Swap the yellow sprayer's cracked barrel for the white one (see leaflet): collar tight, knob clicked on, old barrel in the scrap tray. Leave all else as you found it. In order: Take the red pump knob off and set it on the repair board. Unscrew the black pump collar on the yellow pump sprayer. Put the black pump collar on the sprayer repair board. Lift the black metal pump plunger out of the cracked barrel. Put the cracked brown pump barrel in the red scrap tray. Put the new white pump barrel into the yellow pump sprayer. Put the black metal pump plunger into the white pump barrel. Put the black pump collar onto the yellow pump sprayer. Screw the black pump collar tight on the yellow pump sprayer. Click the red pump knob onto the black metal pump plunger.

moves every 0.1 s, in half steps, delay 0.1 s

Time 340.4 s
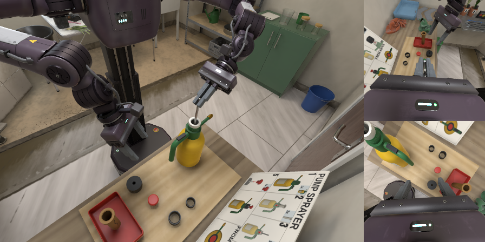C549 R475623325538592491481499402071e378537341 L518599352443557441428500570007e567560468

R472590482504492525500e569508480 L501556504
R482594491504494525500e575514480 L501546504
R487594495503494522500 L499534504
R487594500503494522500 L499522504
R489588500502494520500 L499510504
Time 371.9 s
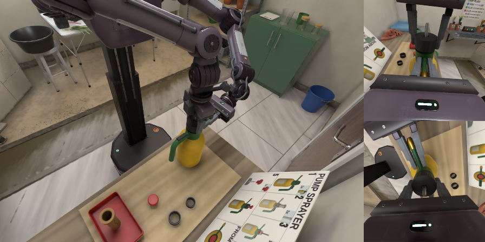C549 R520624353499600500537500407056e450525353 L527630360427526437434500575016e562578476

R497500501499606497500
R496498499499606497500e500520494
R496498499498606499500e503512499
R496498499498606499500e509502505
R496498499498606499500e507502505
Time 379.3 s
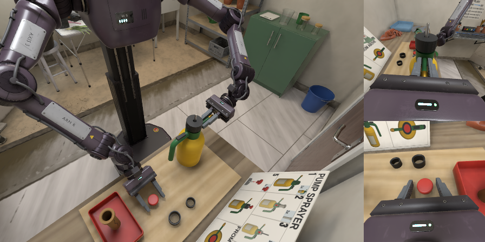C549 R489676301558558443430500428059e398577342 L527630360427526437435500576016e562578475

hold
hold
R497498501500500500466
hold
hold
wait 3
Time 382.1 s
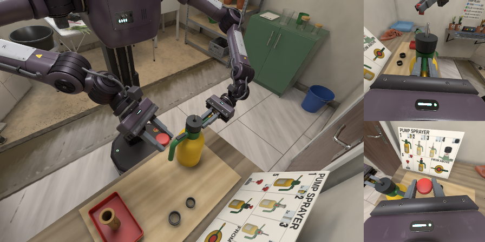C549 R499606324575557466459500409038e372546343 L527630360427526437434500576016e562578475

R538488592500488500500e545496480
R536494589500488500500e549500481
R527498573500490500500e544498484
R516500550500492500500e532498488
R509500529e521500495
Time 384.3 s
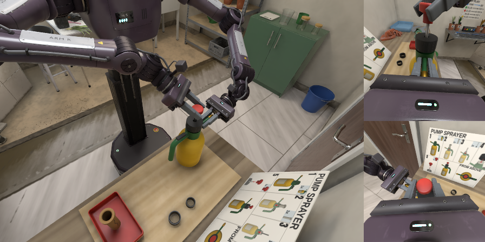C549 R524606353578557476470500404038e402545335 L527630360427526437435500576016e562578475

R497520501e507504498
R497518501
R497512501
hold
R498500499
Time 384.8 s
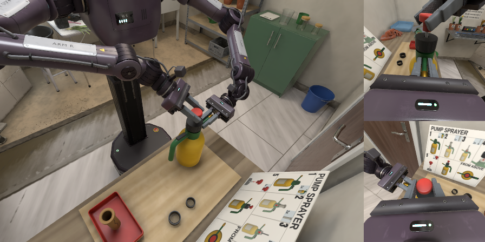C549 R524610353579557476470500404038e403547335 L527630360427526437434500575016e562578475

R498488499
R498474499
R497466501
R497470503
R497476503
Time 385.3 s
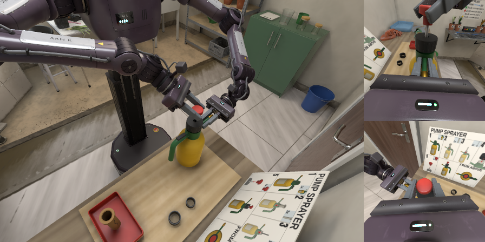C549 R524605352578557476470500404038e403544335 L527630360427526437435500576016e562578476

R497484501
hold
R497496501
hold
hold
hold
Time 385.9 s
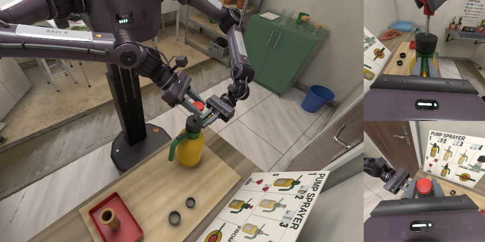C549 R524602353578557476470500404038e402543335 L527630360427526437434500576016e562578476

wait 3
R496500501
hold
hold
R497498501
R497500501
R497512501
R497526501
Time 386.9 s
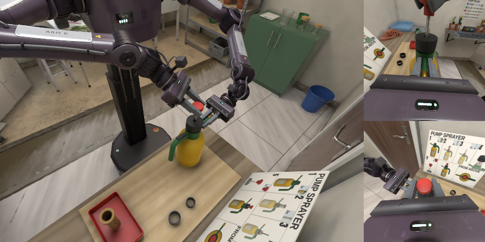C549 R524603352578557476470500404038e402543335 L527630360427526437434500576016e562578476

R497532501
R497530501
R497516501
hold
R497498501
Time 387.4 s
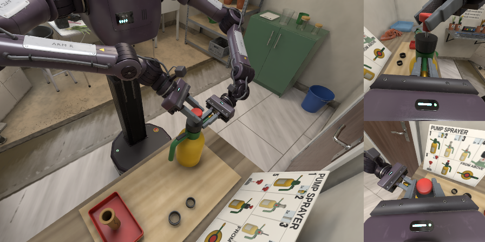C549 R524610352578557476470500404038e403547335 L527630360427526437435500576016e562578476

hold
R497498501500500500532 L497498501500500500529
hold
hold
hold
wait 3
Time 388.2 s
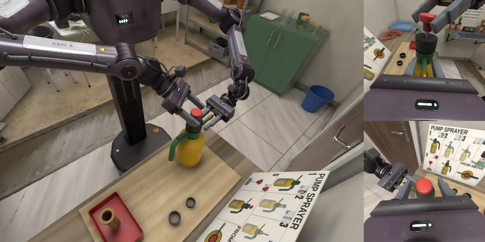C549 R524610352578557476470500404070e403547335 L527630360427526437435500576045e562578475

hold
R495498502 L499498504
R485490505500496500500 L507490509503500497500
R473478510500492500500 L517478519505500493500
R460466511500488500500 L528468529508500490500
R447458507500486500500e432480512 L536460536511500487500
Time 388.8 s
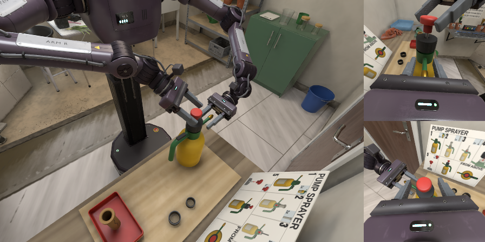C549 R521608353579558478473500404070e399546335 L529628361428529437434500576045e563576478

R434452494498486499500e415476519 L544456543512500485500
R430450482500484500500 L549456547511500487500
R432452476500484500500 L549456547510500489500
R438456478500486500500 L546460544510500489500
R457466485500490500500 L536470532510502491500
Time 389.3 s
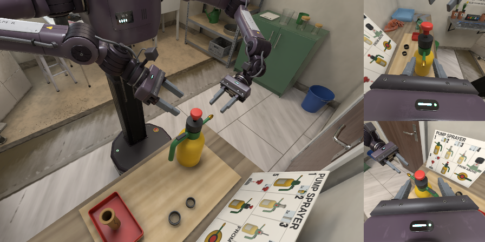C549 R502594350581557490488500401070e370541344 L543616374433545441434500575045e567561489

R474480491500494500500 L524482521
R487492495 L513492511503500499500
R494496498 L504496506501500498500
hold
hold
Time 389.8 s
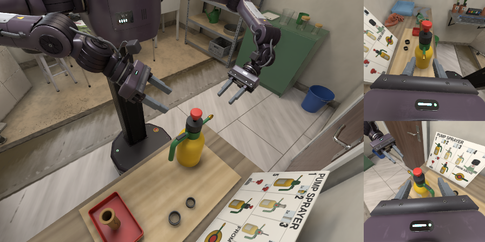C549 R497590348582557494492500400070e365542347 L548612378435550443434500575045e567559490

hold
hold
hold
hold
L499498502
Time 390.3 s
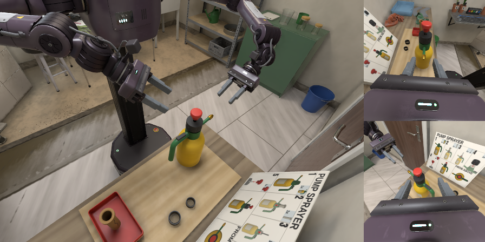C549 R497590348582557493492500400070e365542347 L548612378435550443434500575045e567559490

hold
hold
hold
hold
hold
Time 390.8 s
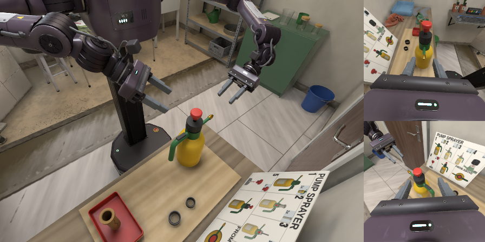C549 R497590348582557493492500400070e365542347 L548612378435550443434500576045e567559490

done
